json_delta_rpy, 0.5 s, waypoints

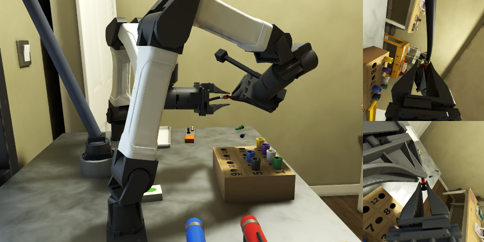R 368 -38 192, -5 86 -50, 51 45 73, 13. L 352 -16 180, 100 -5 -6, 7 16 98, 27. Camera 65 -876 340, 18 95 -24, 98 -19 -3

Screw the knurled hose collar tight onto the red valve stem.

{"right": {"position": {"x": -0.1, "y": 0.1, "z": 0.1}, "rotation": {"roll": 0.1, "pitch": 0.0, "yaw": 0.1}, "grip": 0.03}, "left": {"position": {"x": 7.4, "y": 1.5, "z": 7.4}, "rotation": {"roll": -34.2, "pitch": 33.7, "yaw": -19.9}}}
